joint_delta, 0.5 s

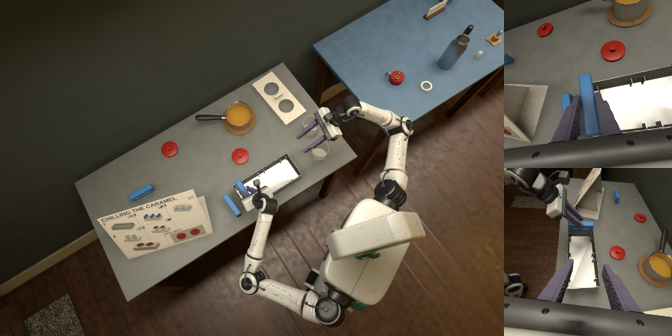R joints 43 73 -7 115 -72 85 -15, 440 -276 306, 43 57 -70, 81 -59 0, 56. L joints 67 14 -65 100 -144 90 40, 577 -9 142, 61 -16 -78, -44 -88 -17, 27. Torso joints 386. Base. Camera 233 255 1630, 24 -24 -94, -85 -53 -8

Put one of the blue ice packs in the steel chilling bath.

L488500491493489482497489 B500500500
